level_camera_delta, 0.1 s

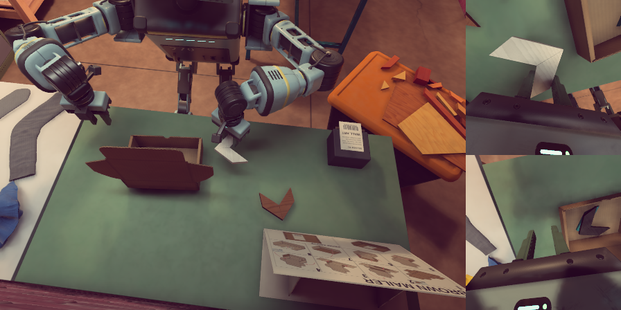R -384 717 484, -1 100 7, 100 1 -3, 32. L 8 792 466, 1 100 0, -77 0 64, 34. Base. Camera 899, 2 89 46, 100 -2 0

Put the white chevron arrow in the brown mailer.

R501500500 L438489490499503500492 B500500500
